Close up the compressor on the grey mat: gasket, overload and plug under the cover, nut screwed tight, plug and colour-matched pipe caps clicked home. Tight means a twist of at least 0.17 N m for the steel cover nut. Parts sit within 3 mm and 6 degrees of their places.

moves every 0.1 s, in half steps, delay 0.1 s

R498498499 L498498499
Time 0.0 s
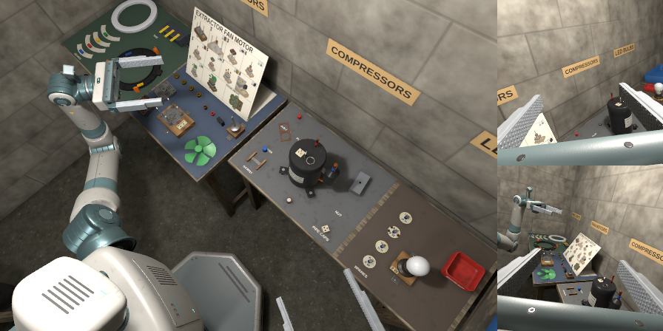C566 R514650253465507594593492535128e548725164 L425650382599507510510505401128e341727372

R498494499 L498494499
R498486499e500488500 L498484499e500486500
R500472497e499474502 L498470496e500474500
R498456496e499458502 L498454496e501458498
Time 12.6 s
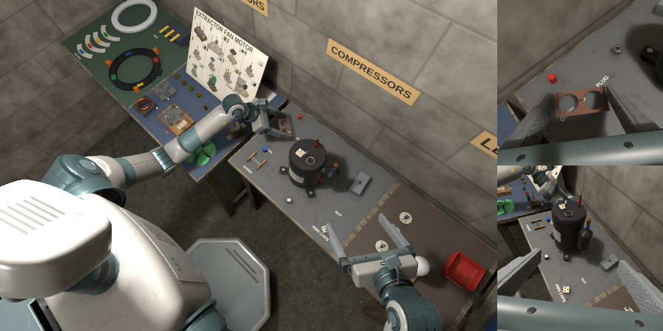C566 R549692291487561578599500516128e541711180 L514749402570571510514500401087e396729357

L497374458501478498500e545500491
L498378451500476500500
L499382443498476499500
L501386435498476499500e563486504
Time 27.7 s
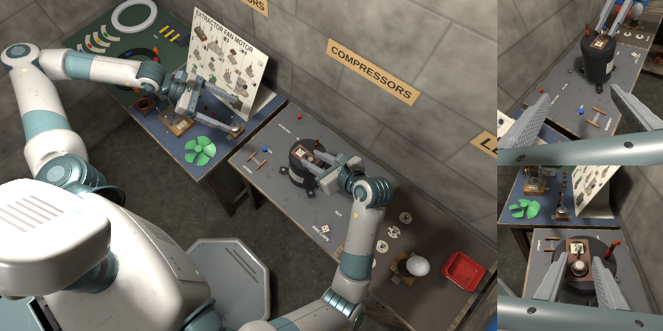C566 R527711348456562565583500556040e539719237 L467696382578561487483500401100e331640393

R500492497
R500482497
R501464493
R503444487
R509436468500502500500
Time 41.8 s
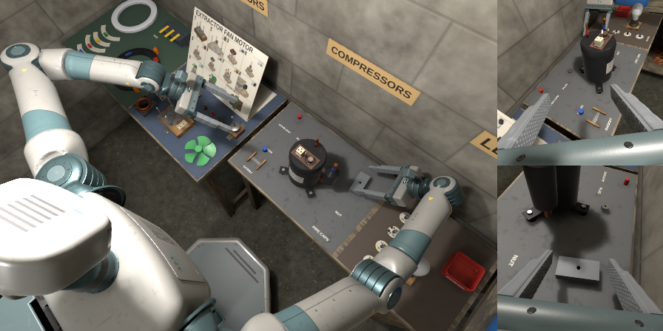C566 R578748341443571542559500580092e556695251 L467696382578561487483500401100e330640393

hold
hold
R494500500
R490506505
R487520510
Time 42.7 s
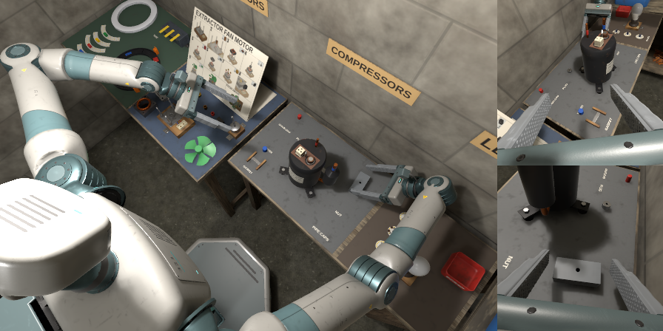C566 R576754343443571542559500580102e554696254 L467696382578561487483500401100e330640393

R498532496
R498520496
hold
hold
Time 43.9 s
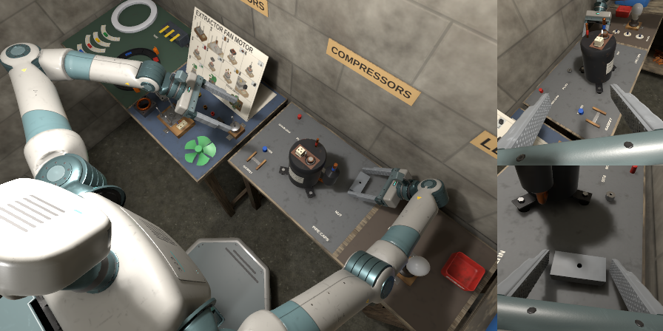C566 R575761343443571542559500580102e553696257 L467696382578561487483500401100e330640393

R498498496501500498460
R498498496501500498460
R498498496500500500460
R500498497500500500490
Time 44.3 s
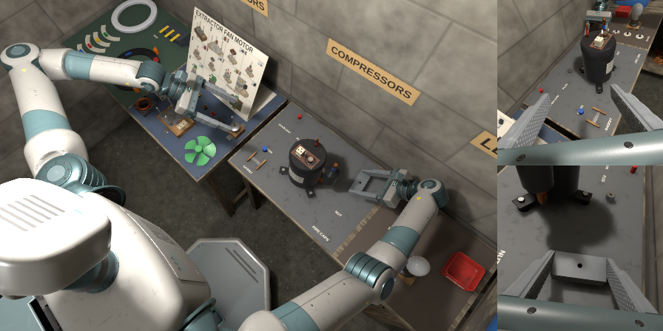C566 R575761343443571542559500580083e553696256 L467696382578561487483500401100e330640393

R500496497500500500490
R500488497500500500490
R500474497500502500500
R500446500502512501500e500520469
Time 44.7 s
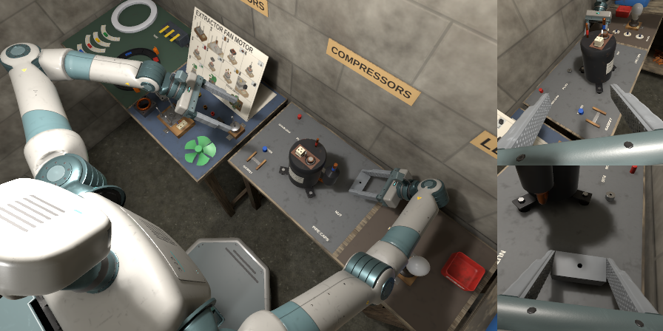C566 R575760343443571542560500580083e553696256 L467696382578561487483500401100e330640393

R500420503503524503500
R499398504505536504500
R498386506505542504500
R493382508505546504500
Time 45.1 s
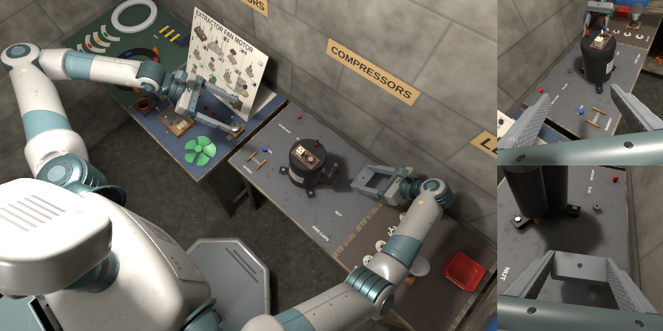C566 R575745344451570552572500569083e553703244 L467696381578561487483500401100e330640393

R489382509505546504500e492528445
R481386513505546504500e488526458
R480388514505546504500e486522470
R474394515505546504500e487518478
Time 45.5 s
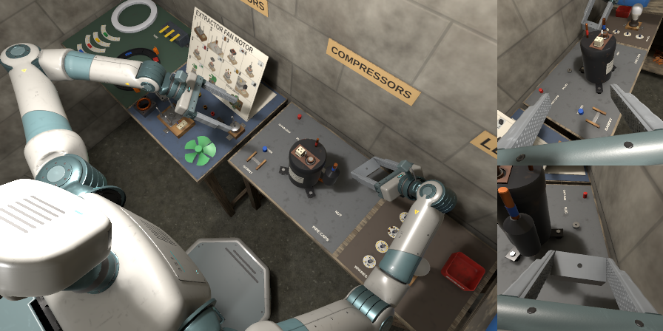C566 R574728346464569563587500550083e552706236 L467696381578561487483500401100e330640393

R470396514504546501500e488514490
R463402513502546501500
R457408513502548501500
R451416514502548501500
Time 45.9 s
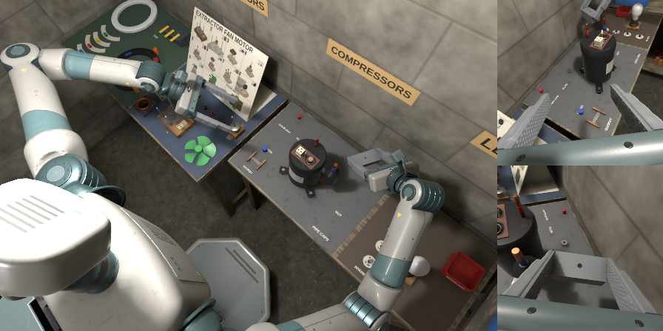C566 R569712348482568571597499525083e550709233 L467696381578561487483500401100e330640393

R447422512502546501500
R440430512500546500500e477512551
R437438509500546500500
R431450507499548502500e474506567
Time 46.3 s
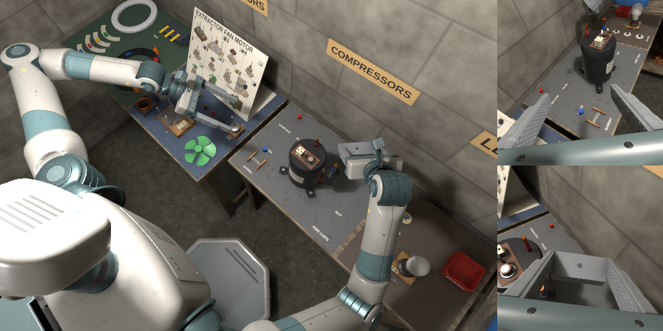C566 R560699351502568574600500498083e548710238 L467696381578561487483500401100e330640393

R429456505499548502500e490490557
R426468503499548502500e505474552
R426478500499546502500e514464551
R425490499499546502500e511460557
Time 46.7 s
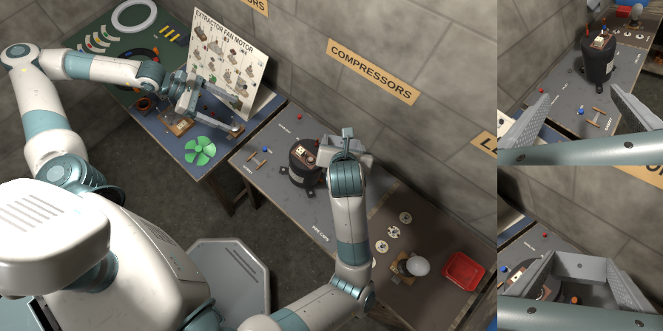C566 R548693352522568570596500470083e545710248 L467696382578561487483500401100e330640393

R425498496497546503500e508458567
R427504496497546503500e503454574
R429508497497544503500e520428575
R435510499497540503500e552380568
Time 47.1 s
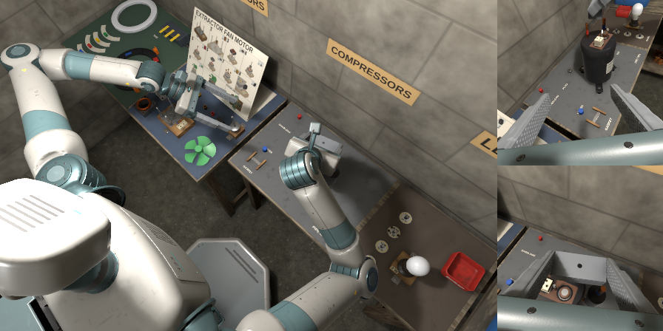C566 R535693352539569561584500446083e546703258 L467696382578561487483500401100e331640393

R449512498497536503500e570342563
R468512494497528503500e558356550
R481510491497518503500e537394534
R490506494497510503500e518442518
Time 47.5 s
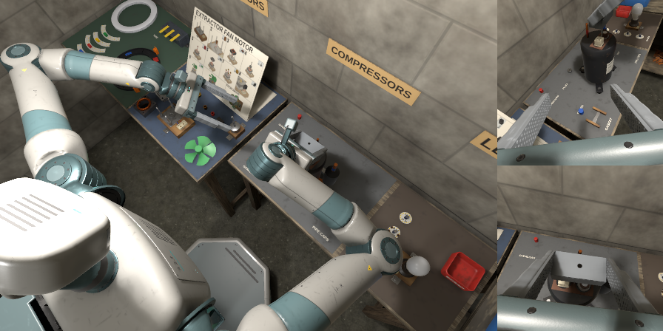C566 R527695352550570551572500431083e555682269 L467696382578561487483500401100e331640393

hold
hold
R500498497
hold
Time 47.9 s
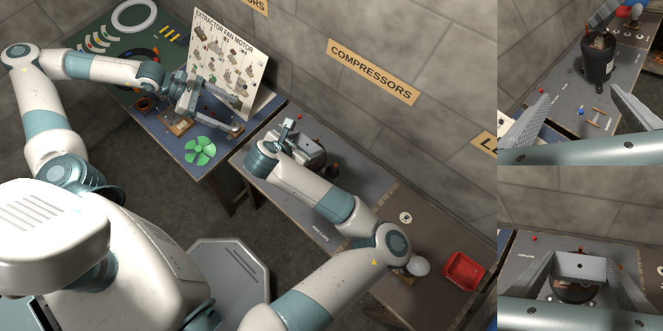C566 R526695352551571549570500428083e557675272 L467696382578561487483500401100e331640393

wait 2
R500508497e504498495
R500520497e507498492
R501538496e515490486
R501550496e515488486
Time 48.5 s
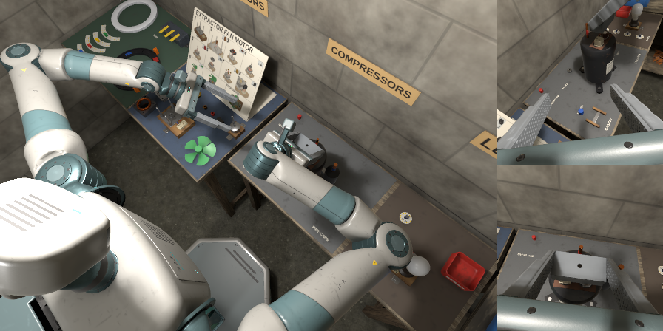C566 R526697352551571549570500428083e557675271 L467696382578561487483500401100e331640393

R500548497e512488489
R498540496e511490491
R498528496e510486495
R500520497e507486498
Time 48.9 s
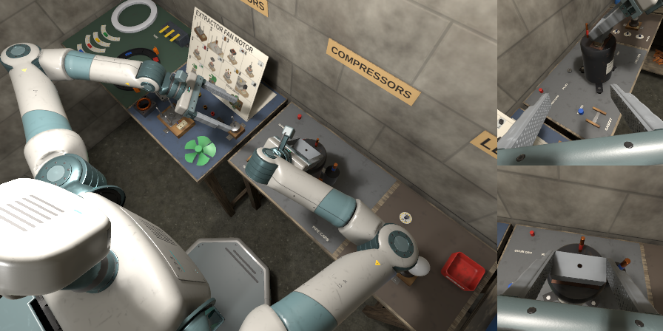C566 R526705352551571549570500428083e559673270 L467696382578561487483500401100e331640393

R500516497e508482499
R500516497e508482499
R500516497e508480499
R500512497e507482501
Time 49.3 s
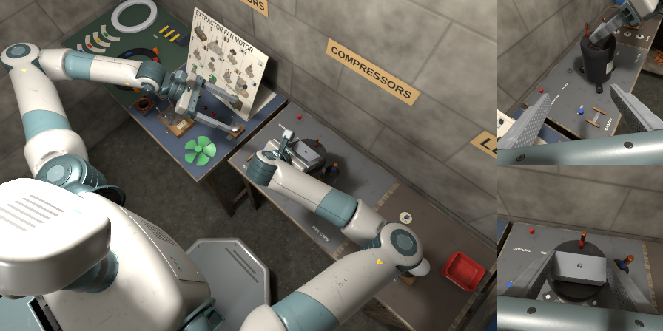C566 R526709352551571549570500429083e561669269 L467696382578561487483500401100e330640393

R500508497499500502500e506486500
hold
hold
hold
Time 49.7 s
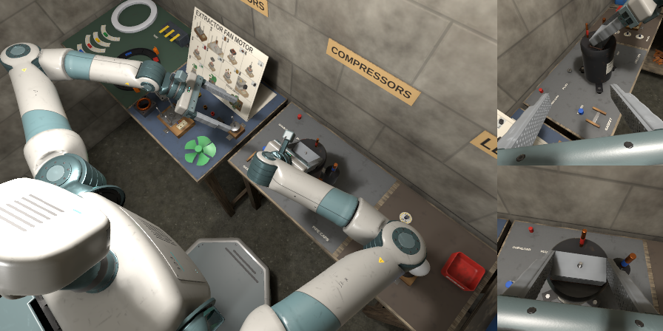C566 R526710352550571549570500429083e561668270 L467696382578561487483500401100e330640393

hold
R500498497500500500513 L500498497500500500460
L500498497500500500460
R500498497 L500498497500500500462
hold
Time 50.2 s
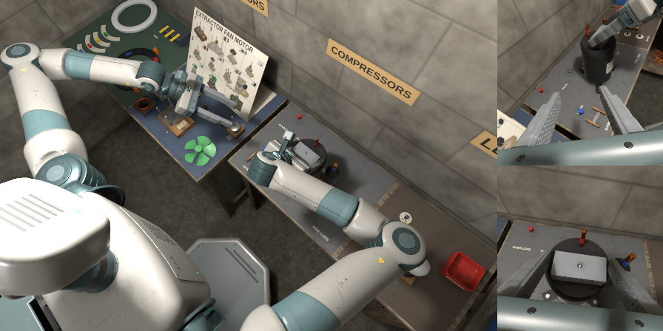C566 R526710352550571549570500429096e561668269 L467696382578561487483500401060e331640393

hold
hold
R500492497 L504500498502498501500
R500484497e503482505 L511504499502492504500
R501464496502496501500e514460499 L524512502501484508500
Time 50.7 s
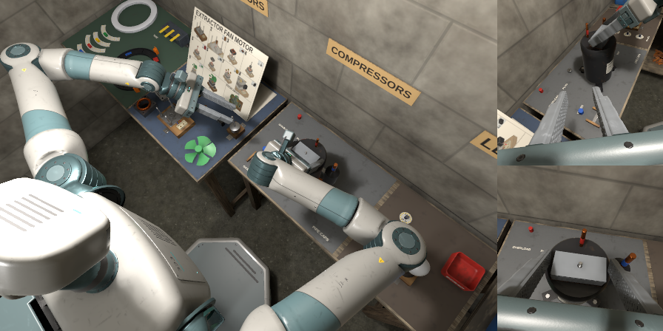C566 R526710352550571549570500429096e561667270 L467696382578561487484500401042e331640394

R505440491500490500500 L539520507501474514500
R515424479500480500500 L552526513501464517500
R531418461501470498500 L561530515501458520500
R548428441503464500500 L564532515500454518500
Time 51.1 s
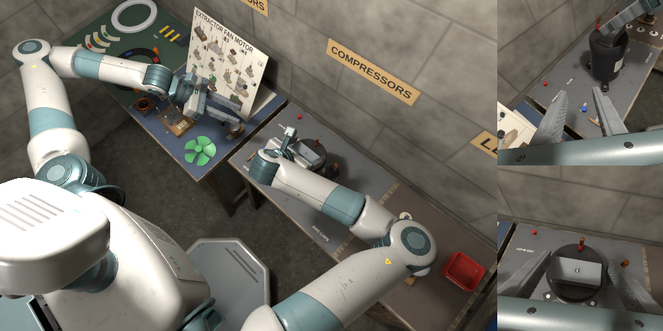C566 R527700351547571552575500434096e567657265 L473700384574567499499500400042e343642400

R561442423503458500500 L565534514499454520500e633516548
R569460411503456500500 L562534514497452519500
R569476404504454498500e546464275 L559536514496454520500
R566488399504454498500 L556536511495454522500
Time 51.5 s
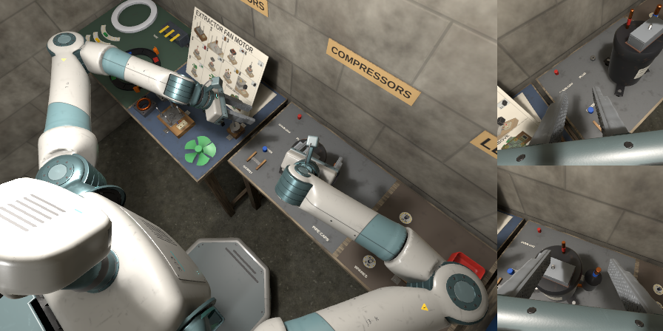C566 R536692341535570562587500450096e576652243 L483705386565574514521500402042e360644406

R560498393505454497500 L555538510493454520500
R551506388507456498500 L554538507491454519500
R544512385508456499500 L556538506491454519500
R535514382508456499500 L557536507490454518500e634514494
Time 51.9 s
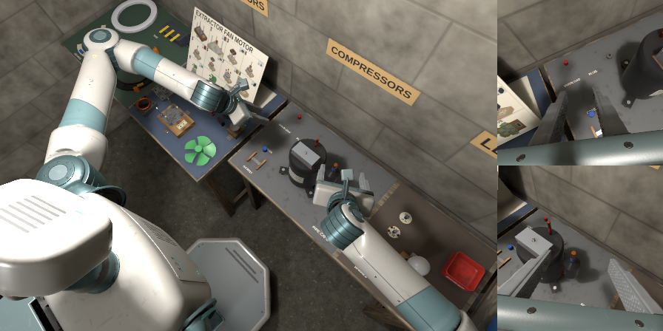C566 R547692324519568571597500474096e578648204 L492712388551582526546499411042e383647410

R527516383508456499500 L554536507488456516500e627510488
R520512388510458501500 L554536507487456515500
R514508401510464501500 L553536506487456515500
R511504420510470501500 L556538503484456515500
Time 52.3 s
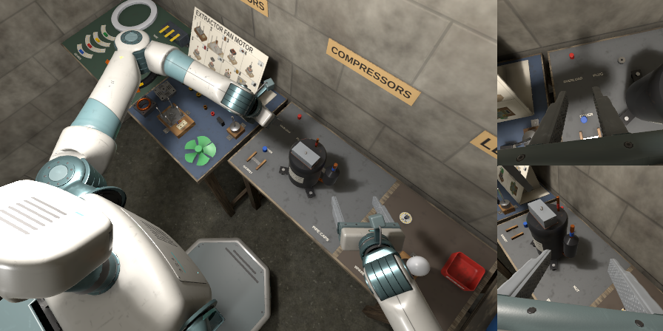C566 R552695304500565576600500499096e568643170 L502718390535588531567500426042e404649408

R507502443508478499500 L558538503484456513500
R502502464506486500500 L560540501482454511500
R499500483 L558540500482454511500
L558540497482454508500
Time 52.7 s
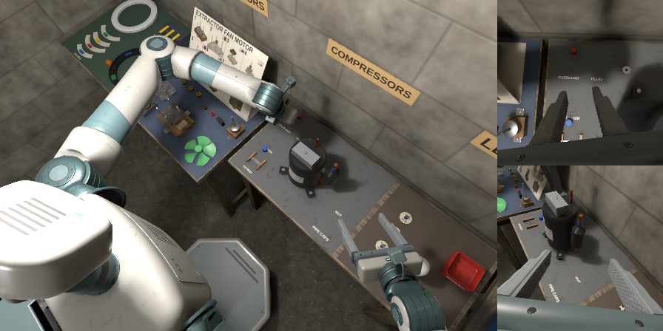C566 R554696293489561579599500513096e560641156 L512725390519594529584500446042e421653404

L559540496482456508500
L562542493482456506500
L562544490480456504500
L561548487482454503500
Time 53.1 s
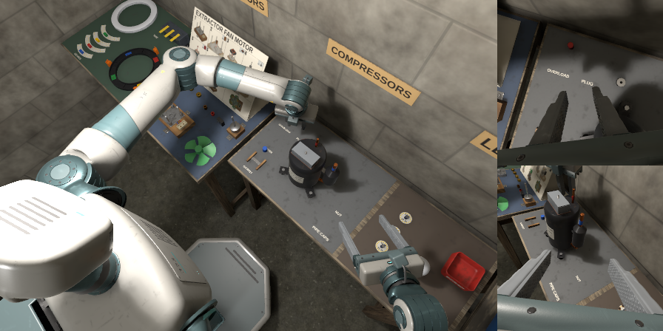C566 R554696292488561579599500514096e559641155 L522732390507597522595500470042e436658397

L561550484480454501500
L563552483482454500500
L564554478483454498500
L559556477484458497500
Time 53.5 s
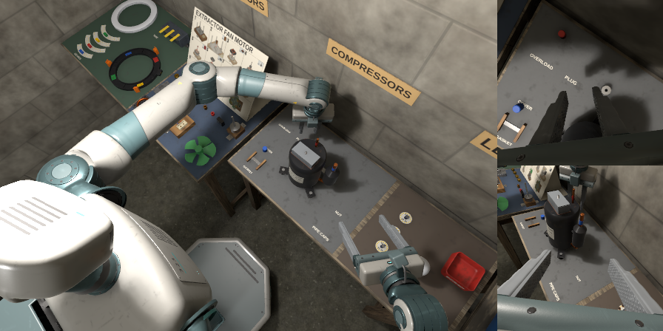C566 R554696292488561579599500514096e559641155 L535742387500599510600501499042e452665385

L554552478485462495500
L543542481487468497500
L530530486491476498500
L518518492
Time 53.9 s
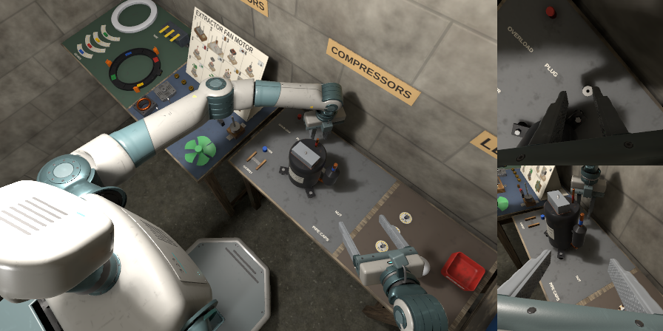C566 R554696292488561579599500515096e559641155 L543749384499600502598500519042e459668377

L507508495500494497500
hold
hold
L497498500500500500500
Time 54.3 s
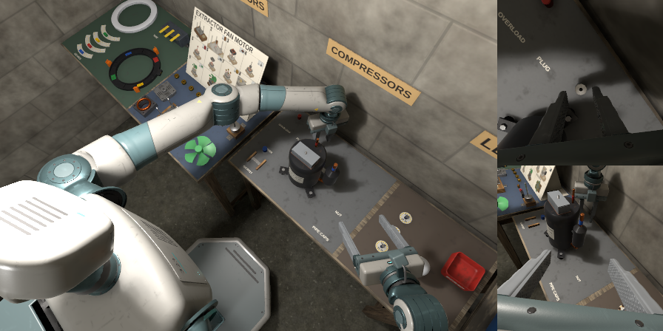C566 R554696292488561579599500515096e559641155 L546752383500600500597500525042e462670374

hold
hold
hold
hold
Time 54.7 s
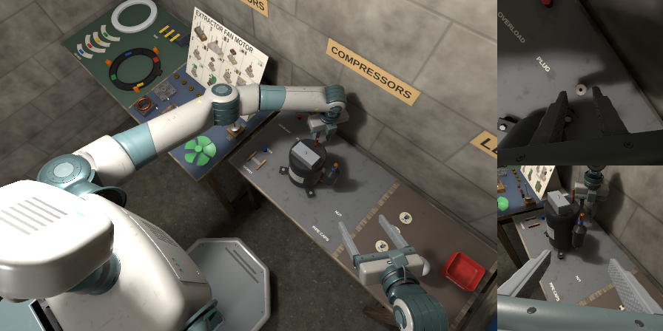C566 R554696292488561579599500515096e559641155 L546752383500600500597500525042e462670374

hold
R496496502
R495498503
hold
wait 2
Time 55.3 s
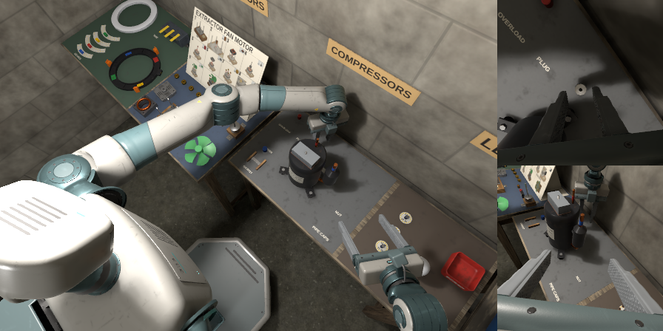C566 R554696292488561579599500515096e559641155 L546752383500600500597500525042e462670374

L497506497
L497518497
L498536496
L498548499
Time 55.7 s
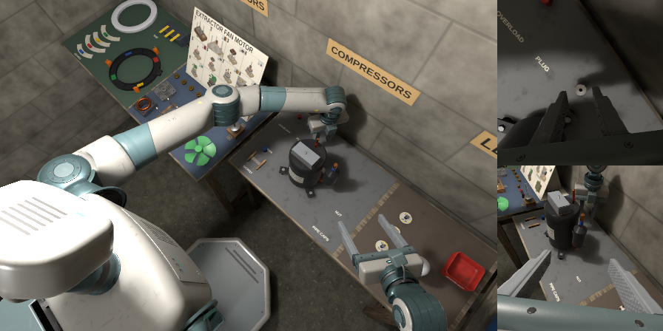C566 R554696292488561579599500515096e560641155 L546754383500600500597500525042e462670373

L498550499
L498544499
L497532497
L497522500
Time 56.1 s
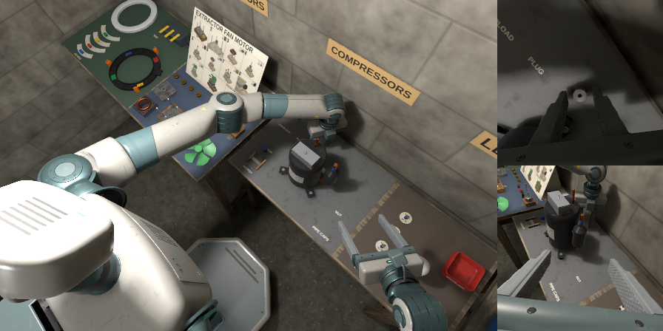C566 R554696292488561579599500515096e560641155 L546762382499600500597501525042e464674369

L496512499
hold
hold
hold
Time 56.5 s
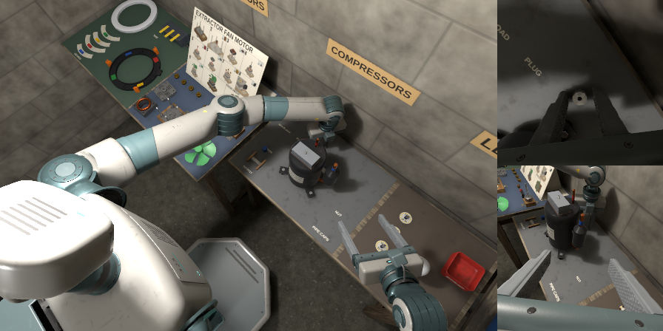C566 R554696292488561579599500515096e560641155 L546765382500600500597500525042e465675368

hold
hold
hold
L496496499
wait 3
L496498499500500500460
L496498499500500500460
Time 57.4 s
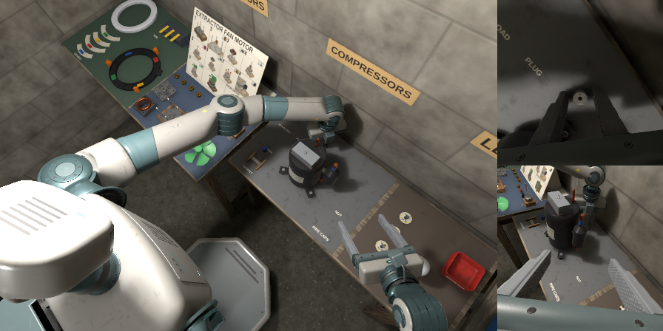C566 R554696292488561579599500515096e560641155 L546764382500600500597500525042e464675368

L496498499500500500473
hold
L496496499
L496488499
L496474499
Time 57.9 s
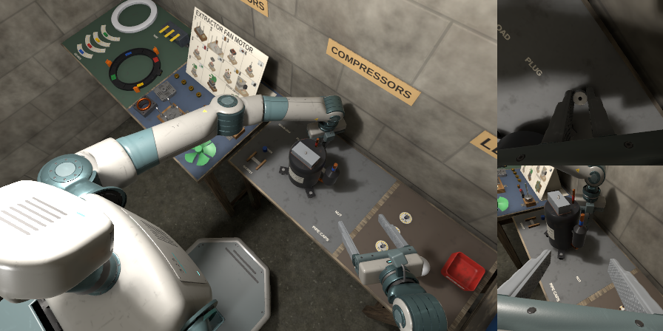C566 R554696292488561579599500515096e560641155 L546764382500600500597500525022e464675368

L492442501498500499500
L483410501
L473384503497500497500
L465372501496500499500
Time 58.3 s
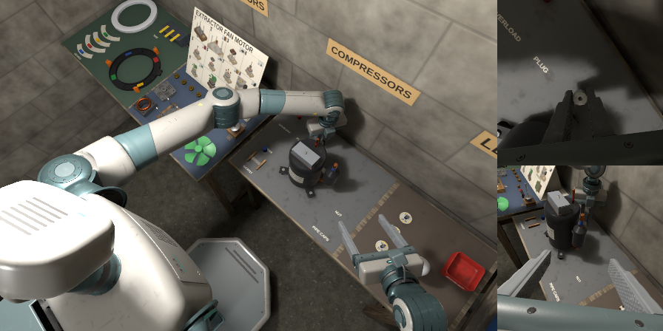C566 R554696292488561579599500515096e560641155 L545755383500600500597500525022e462672373

L459368499494498500500
L454368495
L452368488497496500500
L449372480497494500500
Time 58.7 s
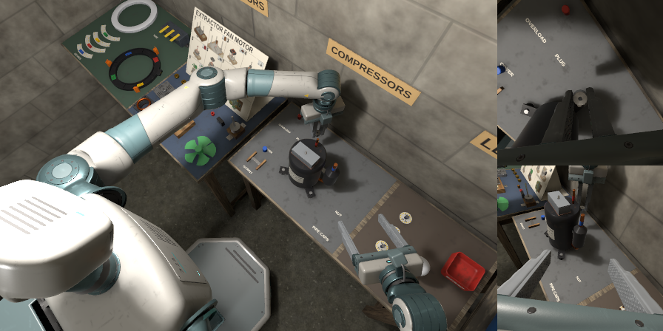C566 R554696292488561579599500515096e559641155 L539734382501600498597500526022e453663384

L447376470497492500500
L447378460499492502500
L450386444500490503500
L456392428500490503500
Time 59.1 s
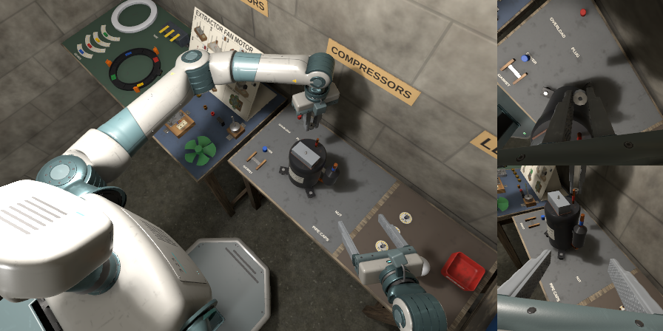C566 R554696292488561579599500515096e559641155 L530711376502600498595499531022e445652393

L465408409500488503500
L471424396502488501500e518448494
L479446395502488501500e526446488
L487464405502488501500e530452484
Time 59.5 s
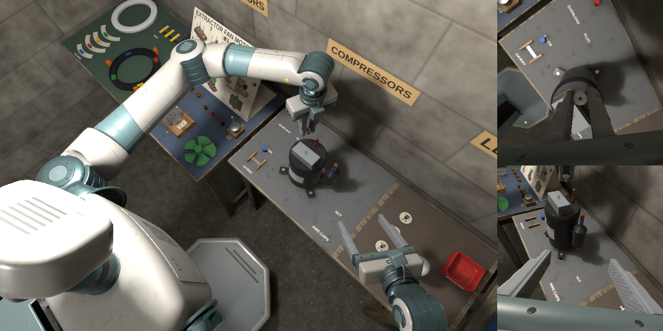C566 R554696292488561579599500515096e559641155 L525698361501600500593499537022e446644393

L490480426500490503500
L495490448
L495496472
L498498487500498500500
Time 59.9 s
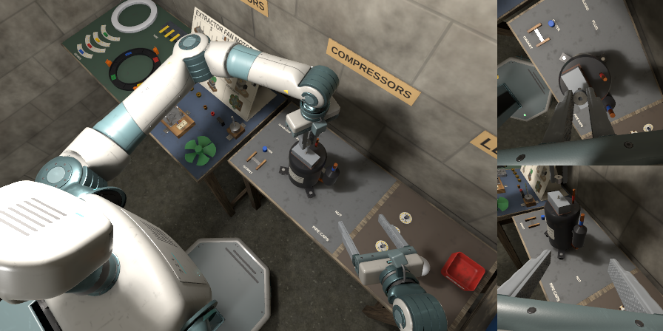C566 R554696292488561579599500515096e560641155 L524695351500600500591500541022e449641391

hold
hold
hold
hold
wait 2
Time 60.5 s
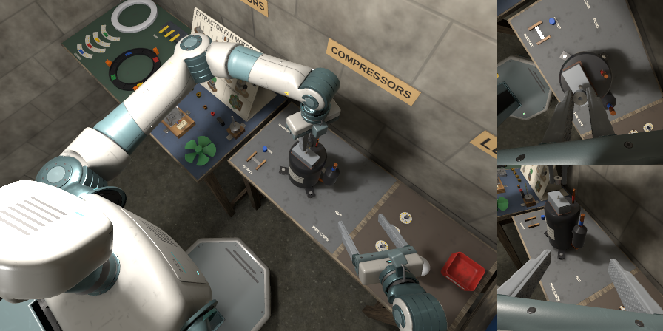C566 R554696292488561579599500515096e560641155 L524695350500600500591500542022e450641390

hold
L497498500
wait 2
L497508500
L497520500
L496532502
L496538502
L496536502
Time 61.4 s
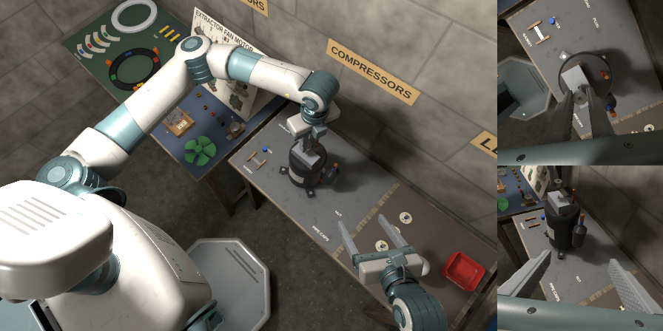C566 R554696292488561579599500515096e560641155 L524698350500600500591500542022e450642390

L497530500
L497522500
L497518500
L496514499
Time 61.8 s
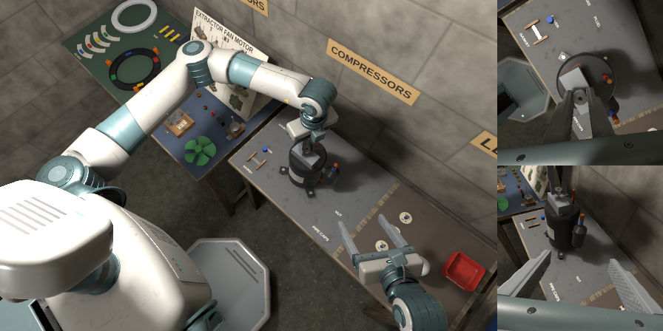C566 R554696292488561579599500515096e560641155 L524704350500600500591500542022e450646390

L496510499
L497506500
hold
hold
